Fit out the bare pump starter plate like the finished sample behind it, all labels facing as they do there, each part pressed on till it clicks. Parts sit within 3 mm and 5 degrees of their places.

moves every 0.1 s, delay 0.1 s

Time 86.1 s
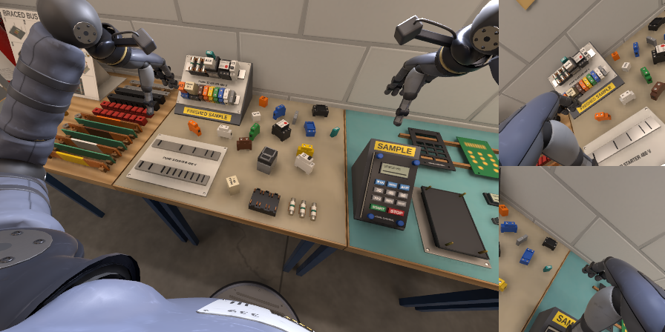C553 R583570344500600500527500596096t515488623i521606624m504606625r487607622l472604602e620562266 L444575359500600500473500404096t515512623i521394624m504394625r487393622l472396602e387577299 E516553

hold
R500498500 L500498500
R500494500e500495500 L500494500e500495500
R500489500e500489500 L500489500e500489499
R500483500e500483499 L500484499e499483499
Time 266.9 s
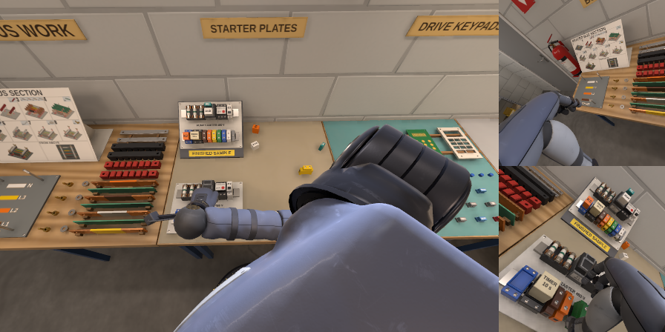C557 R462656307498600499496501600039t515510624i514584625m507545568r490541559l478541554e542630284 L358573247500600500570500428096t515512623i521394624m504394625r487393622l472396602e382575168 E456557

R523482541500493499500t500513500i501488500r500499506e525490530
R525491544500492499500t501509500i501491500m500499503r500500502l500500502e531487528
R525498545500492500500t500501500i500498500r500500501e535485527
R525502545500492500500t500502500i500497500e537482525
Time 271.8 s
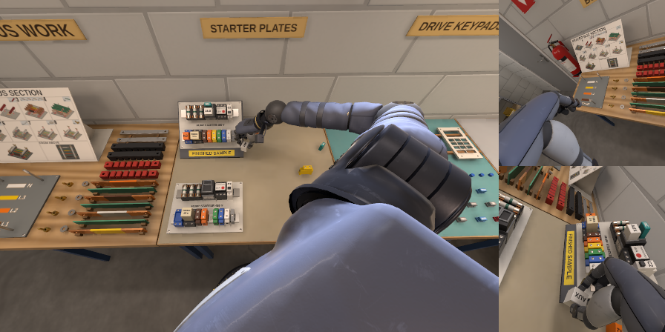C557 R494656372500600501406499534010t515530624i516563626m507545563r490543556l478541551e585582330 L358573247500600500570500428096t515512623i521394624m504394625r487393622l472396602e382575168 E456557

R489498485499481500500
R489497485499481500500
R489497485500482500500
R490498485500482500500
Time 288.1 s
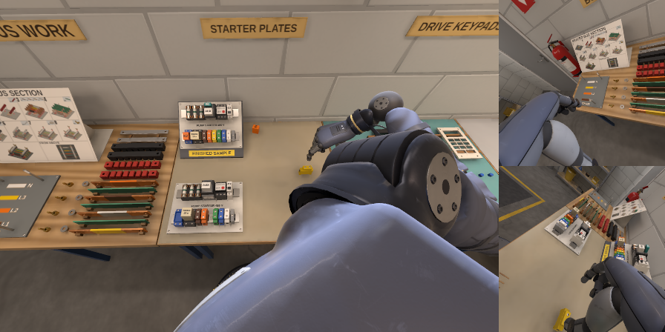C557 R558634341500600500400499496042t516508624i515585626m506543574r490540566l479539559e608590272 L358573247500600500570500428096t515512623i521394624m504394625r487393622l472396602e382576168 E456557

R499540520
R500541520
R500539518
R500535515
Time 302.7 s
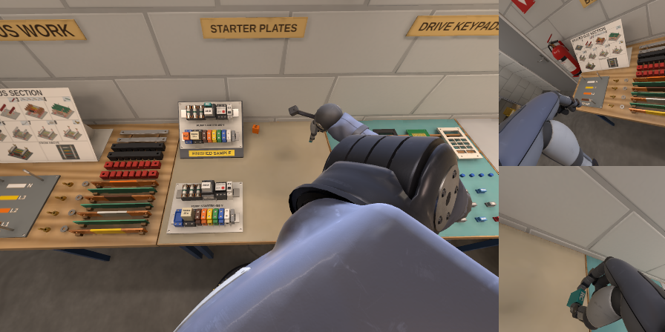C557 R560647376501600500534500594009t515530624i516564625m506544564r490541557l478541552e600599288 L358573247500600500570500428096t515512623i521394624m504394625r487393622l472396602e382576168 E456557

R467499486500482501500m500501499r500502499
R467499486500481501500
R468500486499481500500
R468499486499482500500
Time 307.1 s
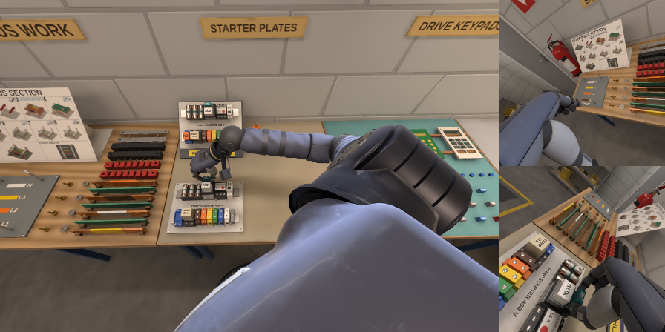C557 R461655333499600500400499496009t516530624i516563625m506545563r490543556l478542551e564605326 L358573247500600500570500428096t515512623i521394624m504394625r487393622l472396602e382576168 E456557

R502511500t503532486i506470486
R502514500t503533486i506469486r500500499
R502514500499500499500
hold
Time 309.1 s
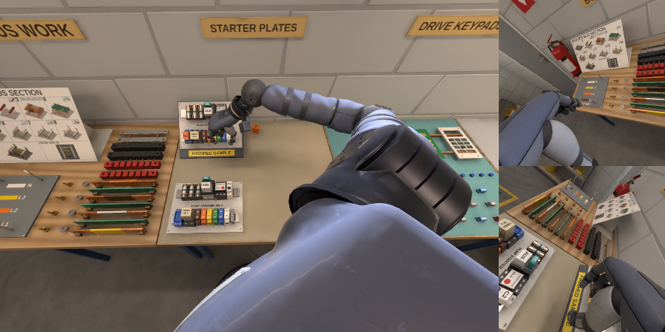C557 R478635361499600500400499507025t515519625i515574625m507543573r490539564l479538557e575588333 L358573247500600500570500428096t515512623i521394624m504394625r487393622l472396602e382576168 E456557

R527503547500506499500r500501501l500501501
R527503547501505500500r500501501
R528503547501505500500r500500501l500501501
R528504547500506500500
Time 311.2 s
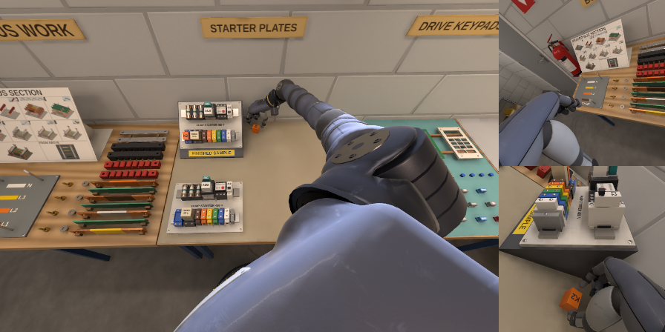C557 R508668412500600500404500527025t515519625i515574626m507543574r491540566l479539560e554595338 L358573247500600500570500428096t515512623i521394624m504394625r487393622l472396602e382576168 E456557

R500509500t500506500
R500507500i500493500
R500505500t499505500i500493500
Rt499505500i500493500
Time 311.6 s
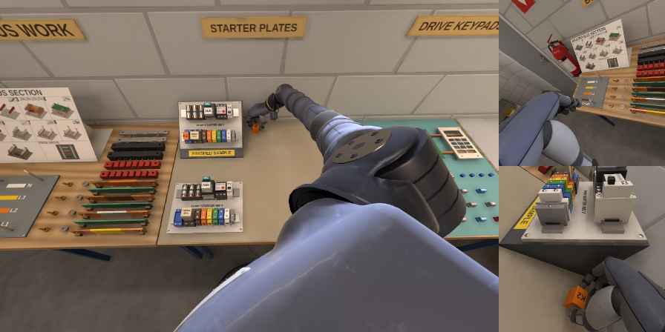C557 R507672412500600500404500527017t515524625i515569626m507543574r491540566l479539560e551596338 L358573247500600500570500428096t515512623i521394624m504394625r487393622l472396602e382576168 E456557

Rt500504499i500495499
R501501500t501510497i502489496m500500498r500501498l500500498
Rt502517495i503483494m500500497r500500497l501500497
Rt502518495i503482494m500500497
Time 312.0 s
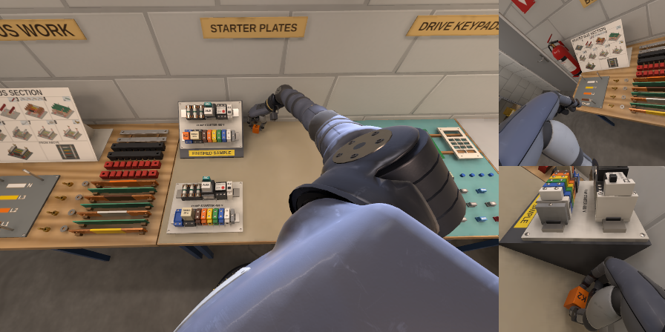C557 R507673412500600500404500527014t515526624i515566626m507544573r491540565l478539559e551596338 L358573247500600500570500428096t515512623i521394624m504394625r487393622l472396602e382576168 E456557

Rm500500497r500500497l501501497
R500495500m500500497r500500497
R500486500m500500497l500500498
R500469501m500500497r499500497l500500498
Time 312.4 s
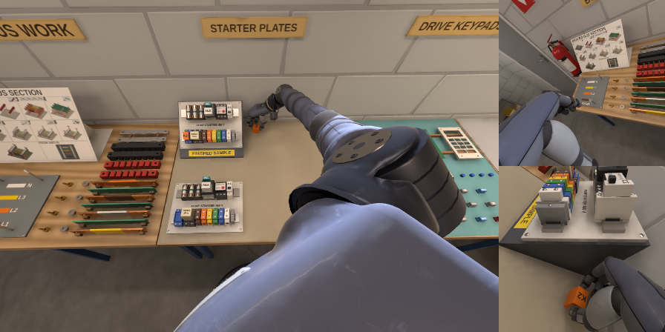C557 R507672412500600500404500527014t515526624i515566625m507544569r491540561l479540555e551596338 L358573247500600500570500428096t515512623i521394624m504394625r487393622l472396602e382576168 E456557

R500454499
R499446496500499500500m500500497r500501497l500501498
R496447492500497500500e527480502
R489454482500491500500m500500497r500501498l500501498
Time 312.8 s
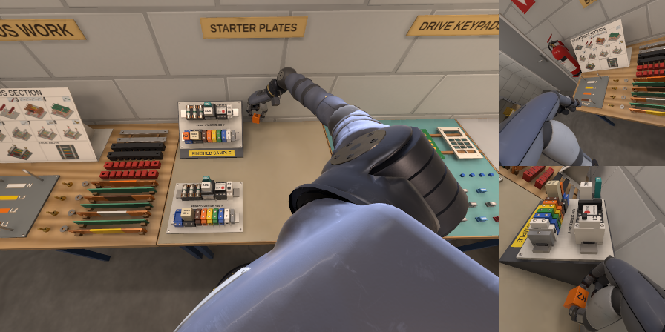C557 R507653411501600500404500526014t515526624i515566625m507544566r490540558l479540553e562592337 L358573247500600500570500428096t515512623i521394624m504394625r487393622l472396602e382576168 E456557

R481463472500486500500
R477477465499483500500
R476486463499482501500m500501499r500502499l500501499
R475494462499481501500
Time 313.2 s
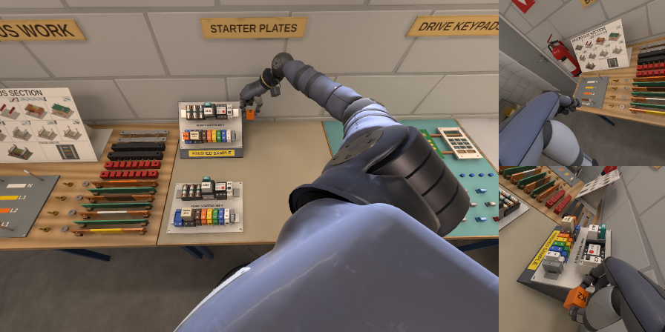C557 R499639399501600501400501506014t515526624i515566625m507544564r490541557l478541551e570587337 L358573247500600500570500428096t515512623i521394624m504394625r487393622l472396602e382576168 E456557

R475498462499481500500
R475500462499481500500
R475500462500481500500
R475500462500481500500
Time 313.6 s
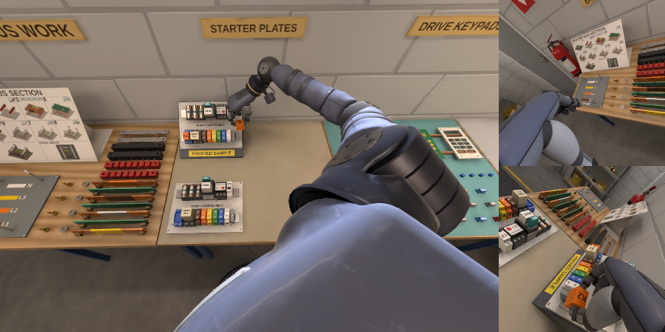C557 R489638383500600500402500478014t515526624i515566625m507545563r490543556l478542551e568589337 L358573247500600500570500428096t515512623i521394624m504394625r487393622l472396602e382576168 E456557

R475500462499481500500
R475500462499481501500
R476500462500481501500
R476500462500481500500
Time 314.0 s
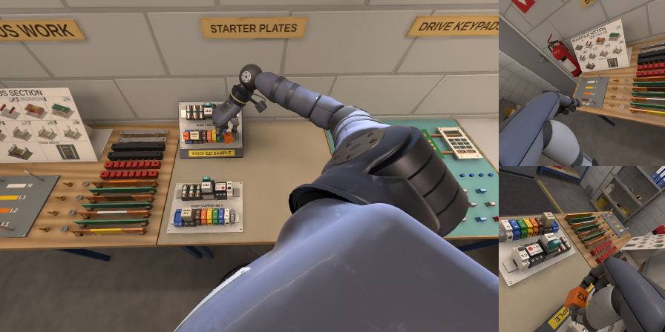C557 R478638366500600500412500452014t515526624i515566625m507545563r490543556l478542551e563592337 L358573247500600500570500428096t515512623i521394624m504394625r487393622l472396602e382576168 E456557

R475500462500481500500
R475501462499482500500
R475500462499482500500e476506502
R475500462500481500500
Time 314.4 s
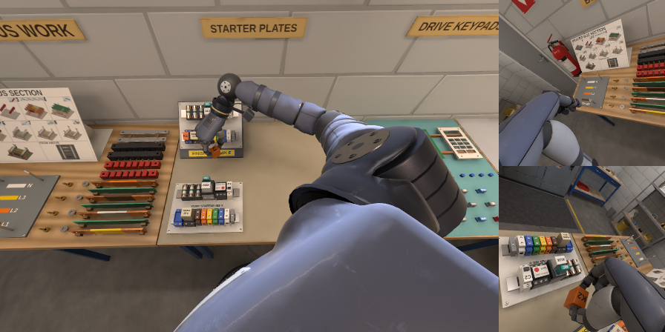C557 R468639350500600500429500430014t515526624i515566625m507545563r490543556l478542551e555596337 L358573247500600500570500428096t515512623i521394624m504394625r487393622l472396602e382576168 E456557

R476500462500481500500
R476501462500481500500
R476500463500481500500
R475500462499482500500
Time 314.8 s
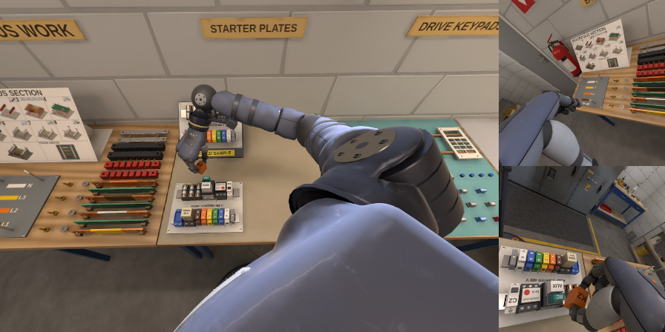C557 R457639334500600501451501413014t515526624i515566625m507545563r490543556l478542551e543599337 L358573247500600500570500428096t515512623i521394624m504394625r487393622l472396602e382576168 E456557

R475501462499482500500
R476503462500481500500
R476507462500481500500
R476515463500482500500
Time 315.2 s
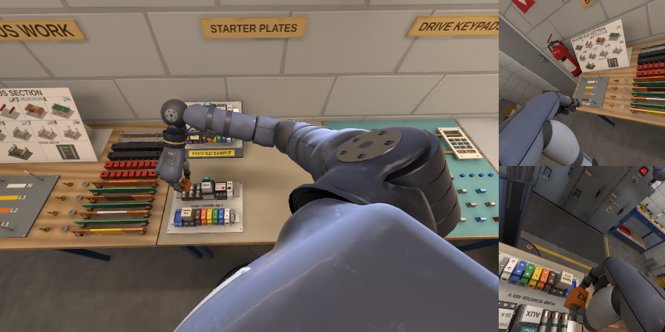C557 R447640318500600500477500403014t515526624i515566625m507545563r490543556l478542551e527601335 L358573247500600500570500428096t515512623i521394624m504394625r487393622l472396602e382576168 E456557

R477524465500483500500
R483533473500487500500
R490538483500492501500
R496534493
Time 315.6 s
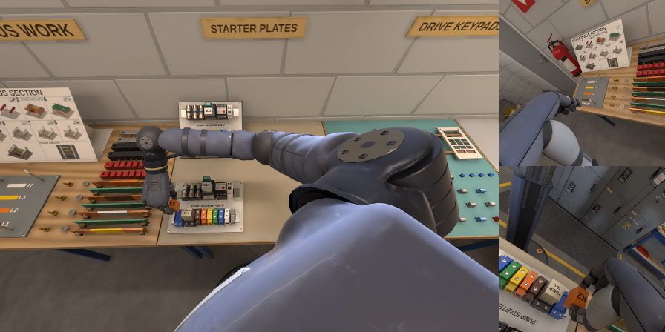C557 R438651305501600500499500400014t515526624i515566625m507545563r490543556l478542551e513604328 L358573247500600500570500428096t515512623i521394624m504394625r487393622l472396602e382576168 E456557

R499524498500499500500
R501512500
R501504500
R500500500500500501500
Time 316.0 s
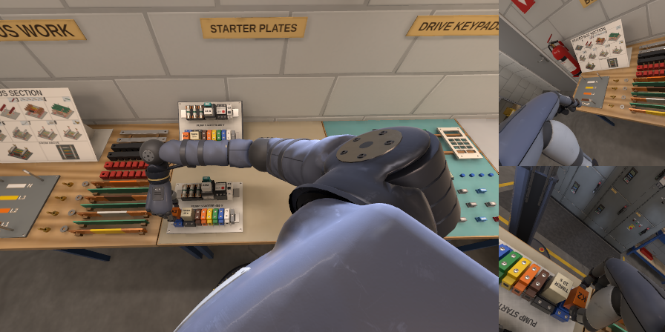C557 R438660304501600500501500400014t515526624i515566625m507545563r490543556l478542551e511607324 L358573247500600500570500428096t515512623i521394624m504394625r487393622l472396602e382576168 E456557

Rt503518495
R500500500
R500502500
R499504499500501499500
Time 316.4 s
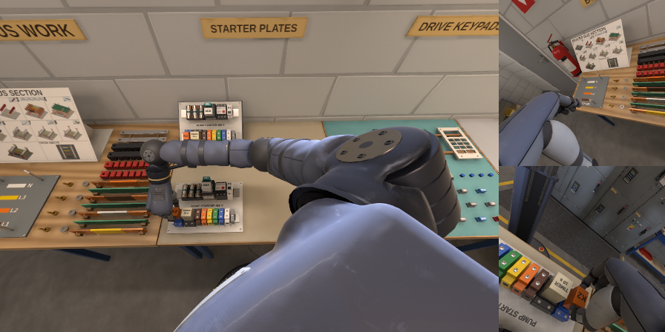C557 R437660304500600500501500400014t516526624i515566625m507545563r490543556l478542551e511607325 L358573247500600500570500428096t515512623i521394624m504394625r487393622l472396602e382576168 E456557

R499506498
R500508499
R501509500
R501508500
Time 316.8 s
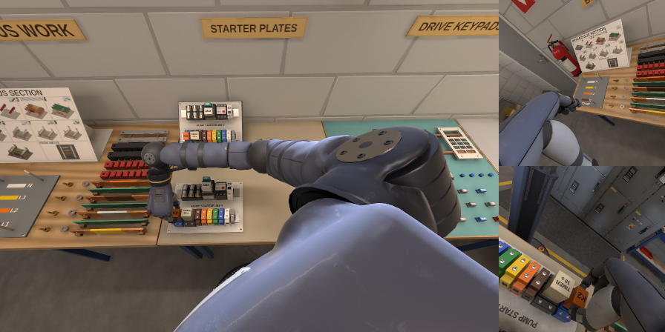C557 R437663303501600500500500400014t517526624i515566625m507545563r490543556l478542551e510607324 L358573247500600500570500428096t515512623i521394624m504394625r487393622l472396602e382576168 E456557

R501505500
hold
hold
hold
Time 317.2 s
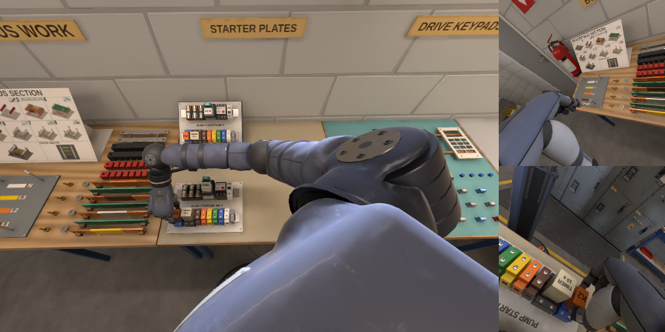C557 R437664303500600500500500400014t516526624i515566625m507545563r490543556l478542551e510608323 L358573247500600500570500428096t515512623i521394624m504394625r487393622l472396602e382576168 E456557

R501506500t501526491i504475491l500500501
R501509500t503533487i506469486r499500500
R502512500i506468486
R502515501t503533487l501500500
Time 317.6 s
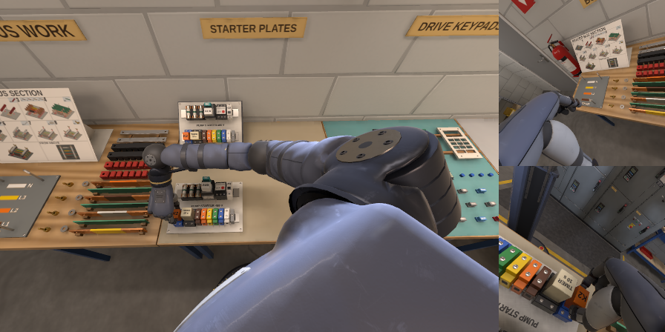C557 R437665304500600500500500400013t516527624i515565625m507545563r490543556l478542551e510608323 L358573247500600500570500428096t515512623i521394624m504394625r487393622l472396602e382576168 E456557

Ri506468486
hold
hold
R501507500t501517495i503483495
R500501500t500499500i500499500
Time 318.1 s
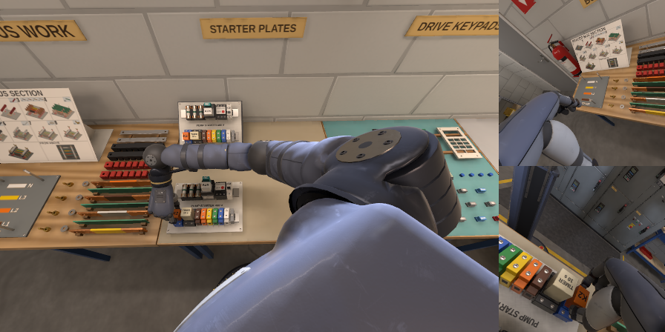C557 R437665304500600500500500400013t516527624i515565625m507545563r490543556l478542551e509608323 L358573247500600500570500428096t515512623i521394624m504394625r487393622l472396602e382576168 E456557

R500500500t500499500i500501500
R500498500t500498500i500503500
R501492500t500497500i500503500
R500483500t500497500i500503500
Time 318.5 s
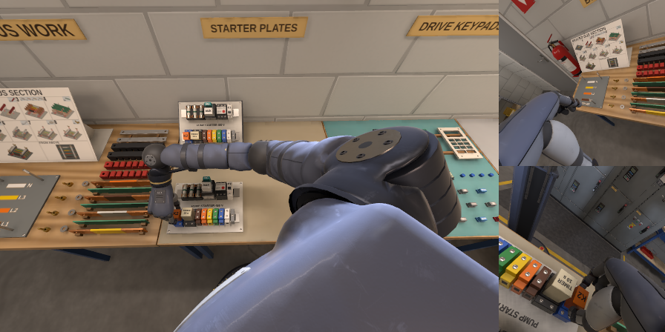C557 R437664303501600500500500400018t516524624i515568625m507545563r490543556l478542551e510608323 L358573247500600500570500428096t515512623i521394624m504394625r487393622l472396602e382576168 E456557

R500469500
R500458500t500497500i500504500m500499505r500500503l501498502
R501453500t499489500i500512500m500498507r500499504l501497503
R502452500t499487500i500514500m499499508r500498507l501498506
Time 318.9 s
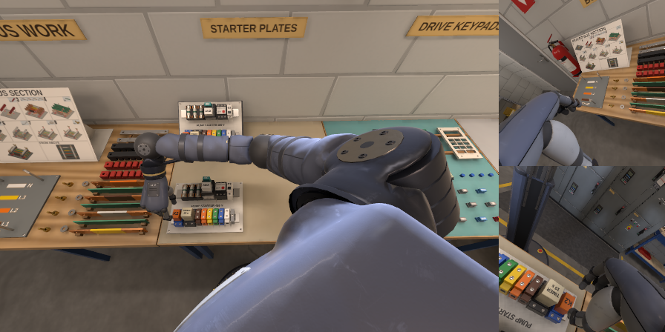C557 R437650303500600500500500400023t516520624i515572625m507544566r490542558l479541552e511605326 L358573247500600500570500428096t515512623i521394624m504394625r487393622l472396602e382576168 E456557

R506452499i500511500m499500506r500499504l500499505
R512454497m500501504r500501503e505488514
R520460493r500500502l500500502e512489514
R527468491r500500502e519487518
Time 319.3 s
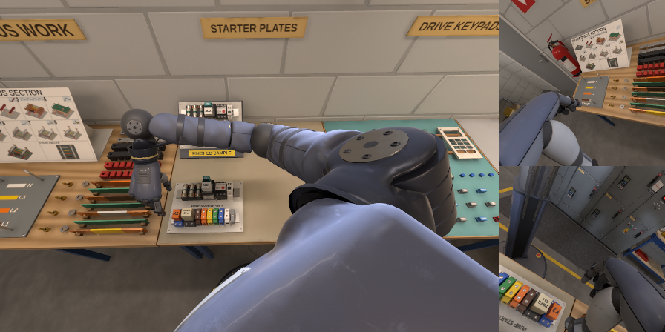C557 R441630302500600500500500400041t515509624i515585625m506544573r490542563l478539558e512600331 L358573247500600500570500428096t515512623i521394624m504394625r487393622l472396602e382576168 E456557

R528481491m500500501l501500502e521490515
R524492493r500499501
R513498496r500499501l500500501
R504500499r500499501
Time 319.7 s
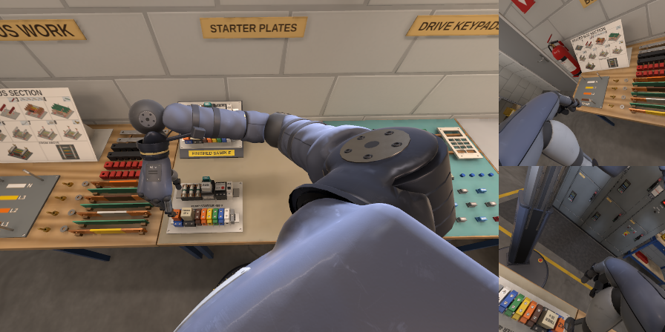C557 R451623299500600500500500400041t515508624i515585625m506544574r490541565l479539560e520597337 L358573247500600500570500428096t515512623i521394624m504394625r487393622l472396602e382576168 E456557

hold
hold
hold
hold
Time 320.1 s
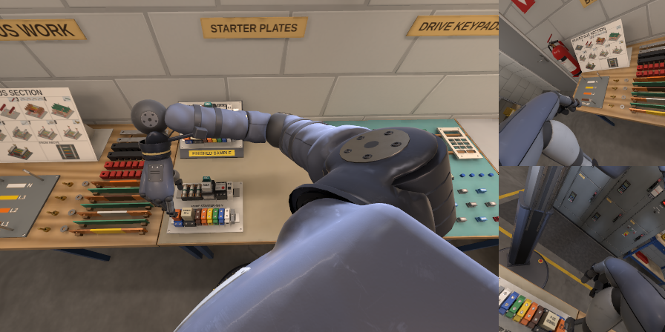C557 R452623299501600500500500400041t515508624i515585625m506544574r490540566l478539560e521597337 L358573247500600500570500428096t515512623i521394624m504394625r487393622l472396602e382576168 E456557

hold
hold
hold
hold
hold
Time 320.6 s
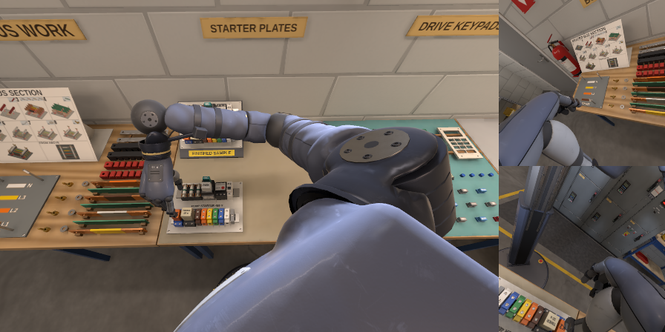C557 R452623299501600500500500400041t515508624i515585625m506544574r490540566l478539560e521597337 L358573247500600500570500428096t515512623i521394624m504394625r487393622l472396602e382576168 E456557

hold
hold
hold
hold
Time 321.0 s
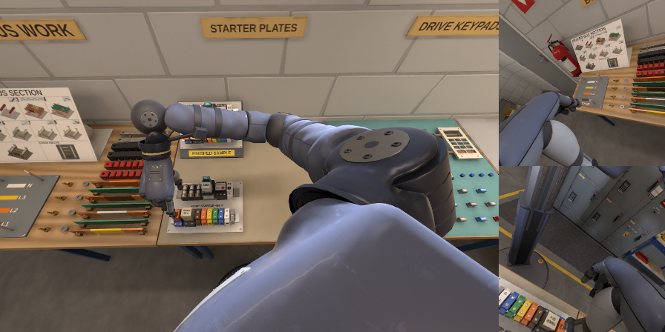C557 R451623299501600500500500400041t515508624i515585625m506544574r490540566l478539560e521597337 L358573247500600500570500428096t515512623i521394624m504394625r487393622l472396602e382576168 E456557

hold
hold
hold
hold
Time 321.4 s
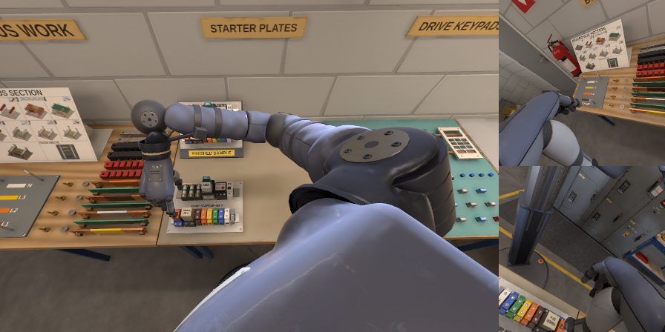C557 R451623299501600500500500400041t515508624i515585625m506544574r490540566l478539560e521597337 L358573247500600500570500428096t515512623i521394624m504394625r487393622l472396602e382576168 E456557

done
